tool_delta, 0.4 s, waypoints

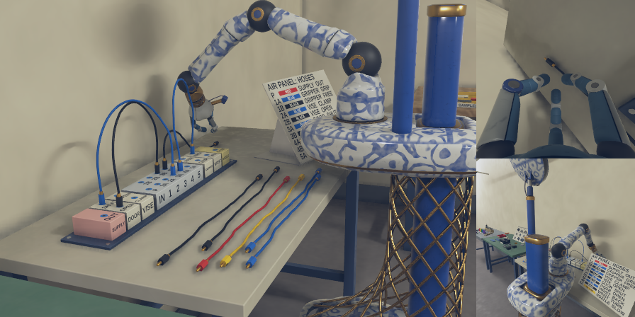R -119 436 1960, 21 75 62, -31 66 -69, 23, tips 0 -19 146, 17 10 147, -17 10 147. Base. Camera 530, -1 27 96, 100 3 0

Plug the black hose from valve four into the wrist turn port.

R494508542508501490499t500500500i500500500m500500500 B500500500
